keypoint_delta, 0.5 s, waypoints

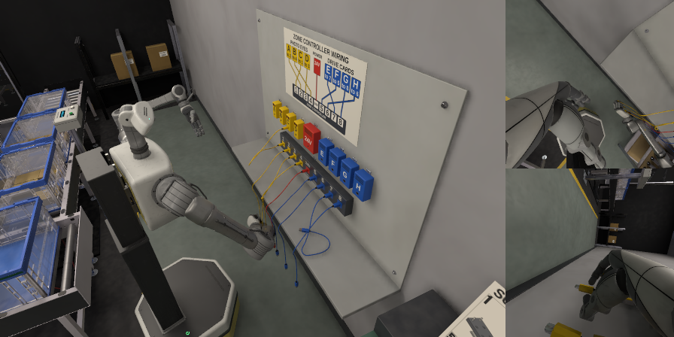R -80 1370 1278, 56 56 62, -72 -4 69, 10, tips 17 32 122, 18 70 123, 6 47 80, -11 43 71. L -398 866 1565, 33 38 -86, -14 -89 -44, 104, tips 9 10 133, 25 -112 135, 6 -113 135, -11 -113 131. Base. Camera 1856, -6 60 80, 100 10 0

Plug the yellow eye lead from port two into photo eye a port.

R500500501494500506508500492t501508500i501493500m500500500r500500500 L500500500i500500500m500500500
